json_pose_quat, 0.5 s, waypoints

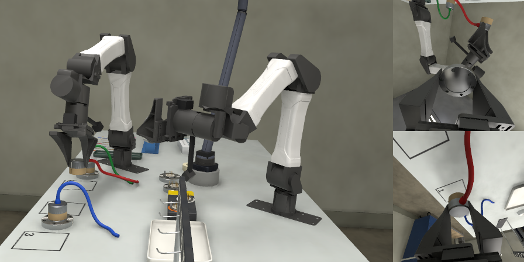R 393 -151 106, 29 23 -93, -48 87 6, 41. L 333 37 217, -7 -100 2, 100 -7 -1, 69. Camera 1120 665 424, -83 -52 -19, -54 84 8
{"right": {"position": [0.393, -0.151, 0.106], "rotation": [0.173, -0.238, 0.953, 0.077], "gripper": 0.041}, "left": {"position": [0.333, 0.037, 0.217], "rotation": [0.486, 0.510, 0.479, -0.524], "gripper": 0.069}}

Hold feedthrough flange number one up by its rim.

{"right": {"position": [0.431, -0.154, 0.041], "rotation": [0.167, -0.250, 0.952, 0.056], "gripper": 0.031}, "left": {"position": [0.333, 0.038, 0.217], "rotation": [0.485, 0.511, 0.478, -0.525], "gripper": 0.059}}
